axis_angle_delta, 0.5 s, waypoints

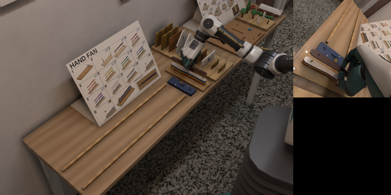R 519 -373 860, 10 -4 -99, 32 95 -1, 2, tips 17 33 106, 18 59 108, 6 43 70, -10 41 62, -22 40 56. Base. Camera 204 787 1866, 30 -63 -72, -91 -42 0

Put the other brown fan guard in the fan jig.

position: -0.1 -0.5 -2.1; rotation: -0.33 -0.94 0.09 5.4; gripper: 0.0; thumb: 0.0 0.1 -0.1; index: 0.0 -0.1 -0.1; middle: 0.0 0.0 0.0; ring: 0.0 0.0 0.0; little: 0.0 0.0 0.0
